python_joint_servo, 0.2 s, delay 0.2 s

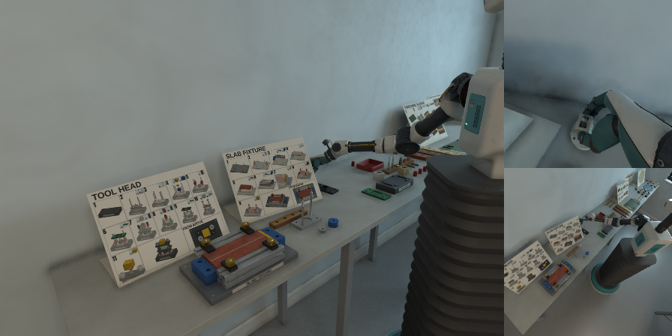R joints 18 39 58 55 -32 31, 538 -556 41, 48 42 -77, 67 -75 1, 28, tips 14 24 124, 23 67 125, 6 67 125, -10 43 56, -22 41 51. Torso joints 461. Base. Camera 588 1020 664, 14 -93 -35, -99 -13 -4
arm.servo_j([0.308, 0.684, 1.009, 0.954, -0.552, 0.547])
arm.gripper.move(0.028)
arm.move_thumb(0.014, 0.024, 0.124)
arm.move_index(0.023, 0.067, 0.125)
arm.move_middle(0.006, 0.067, 0.125)
arm.move_ring(-0.010, 0.043, 0.056)
arm.move_little(-0.022, 0.041, 0.051)
torso.move(0.461)
base.move(0.000, 0.000, 0.000)

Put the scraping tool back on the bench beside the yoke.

arm.servo_j([0.309, 0.684, 1.007, 0.955, -0.555, 0.547])
arm.gripper.move(0.027)
arm.move_thumb(0.014, 0.023, 0.124)
arm.move_index(0.022, 0.068, 0.125)
arm.move_middle(0.006, 0.069, 0.126)
arm.move_ring(-0.011, 0.042, 0.056)
arm.move_little(-0.021, 0.041, 0.051)
